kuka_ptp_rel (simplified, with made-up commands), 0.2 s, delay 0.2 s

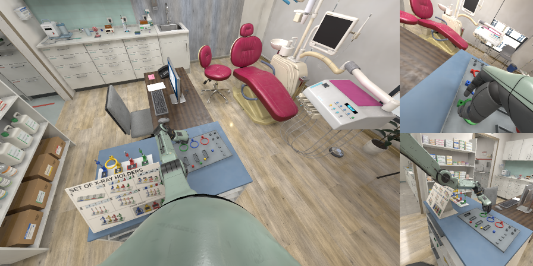R joints -24 40 41 -38 -76 104, 743 158 48, 15 7 -99, 36 -93 -1, 15, tips 19 32 149, 20 80 151, 8 53 89, -14 48 79. Torso joints 791. Base. Camera 106 2 917, 64 2 -77, 3 -100 0

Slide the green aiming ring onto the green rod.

PTP_REL {A1 -0.02, A2 1.57, A3 -4.67, A4 -0.63, A5 2.37, A6 2.05}
